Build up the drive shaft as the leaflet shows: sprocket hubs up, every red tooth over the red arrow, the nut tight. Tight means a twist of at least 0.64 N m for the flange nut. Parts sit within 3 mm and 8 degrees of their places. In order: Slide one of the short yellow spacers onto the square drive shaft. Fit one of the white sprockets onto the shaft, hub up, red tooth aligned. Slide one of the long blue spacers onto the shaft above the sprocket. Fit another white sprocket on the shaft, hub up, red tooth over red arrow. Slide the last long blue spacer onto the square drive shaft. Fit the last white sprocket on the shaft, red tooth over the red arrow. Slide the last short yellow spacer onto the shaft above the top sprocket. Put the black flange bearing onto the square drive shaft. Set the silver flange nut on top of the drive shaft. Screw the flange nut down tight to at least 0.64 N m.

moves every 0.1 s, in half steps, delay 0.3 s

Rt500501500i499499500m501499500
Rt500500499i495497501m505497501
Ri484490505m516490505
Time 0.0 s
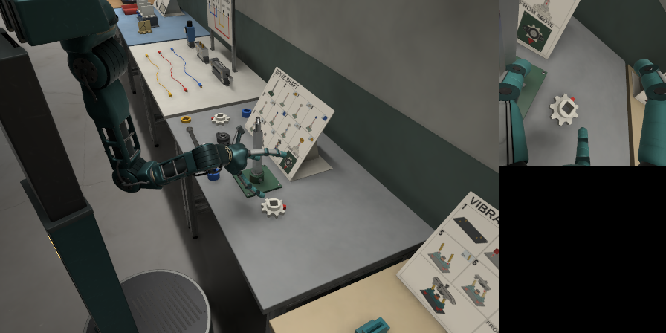C538 R515670466583551522534483408148t500416653i573542653m427542653e414664451

Rt500501500i484490505m516490505
Rt500503500i483490503m517490503
Rt500503500i483490502m517490502
Rt500504500i483490501m517490501
Rt500506501i483490500m517490500
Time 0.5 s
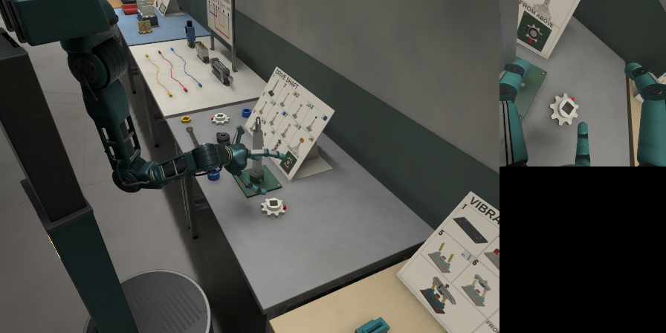C538 R515670466583551522534483408132t500416652i560535656m440535656e414664451

Rt500509501i485492499m516491499
Rt500510500i489494498m514492499
Rt500508500i493496498m513493499
Ri495497497m512493498
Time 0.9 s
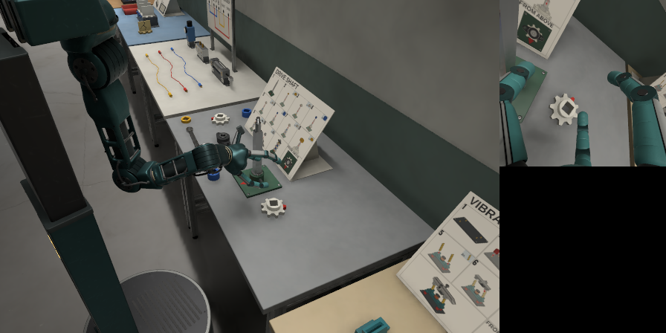C538 R515670466583551522534483408097t500422652i540523658m460523658e414664451

Ri496497497m512493498
Ri496498497m512493497
R493494501500496500500i497498498m512493497
R482482501499492499500m509495497
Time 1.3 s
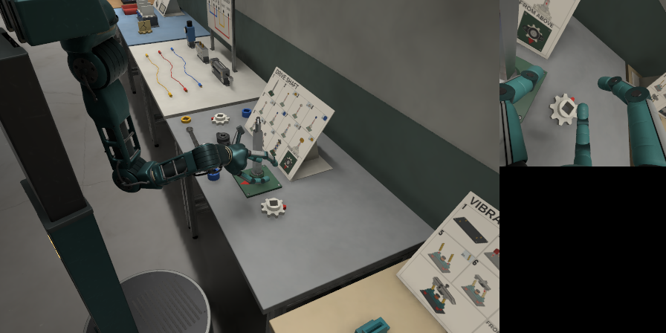C538 R515670466583551522534483408068t500432653i528516656m477514657e414664451

R472466505500486497500
R461454512502480496500
R461438526503474492500
R466422540502468487500
